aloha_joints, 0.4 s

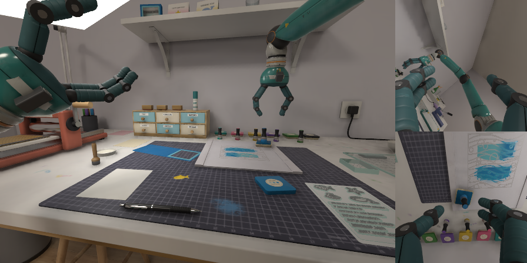R joints -23 127 28 64 -56 73 123, 507 -600 147, 7 -7 -99, 70 71 0, 59, tips 0 -38 146, 12 37 147, -12 37 147. L joints 55 9 -13 99 -54 51 -108, 468 -93 265, -5 -83 55, -51 50 70, 90, tips 0 54 146, 12 -53 147, -12 -53 147. Torso joints 366. Head -34 11. Camera 170 -53 184, 81 -56 -18, -56 -83 0
[0.952, 0.159, -0.229, 1.725, -0.945, 0.898, -1.886, 0.71, 0.000, 0.054, 0.146, 0.012, -0.053, 0.147, -0.012, -0.053, 0.147, -0.403, 2.212, 0.492, 1.116, -0.974, 1.270, 2.155, 0.47, 0.000, -0.038, 0.146, 0.012, 0.037, 0.147, -0.012, 0.037, 0.147, 0.366, -0.600, 0.185]

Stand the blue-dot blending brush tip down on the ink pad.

[0.951, 0.159, -0.230, 1.725, -0.946, 0.898, -1.886, 0.71, 0.000, 0.054, 0.146, 0.012, -0.053, 0.147, -0.012, -0.053, 0.147, -0.056, 2.016, 0.451, 1.390, -1.239, 1.439, 2.365, 0.47, 0.000, -0.039, 0.146, 0.012, 0.038, 0.147, -0.012, 0.038, 0.147, 0.366, -0.600, 0.185]
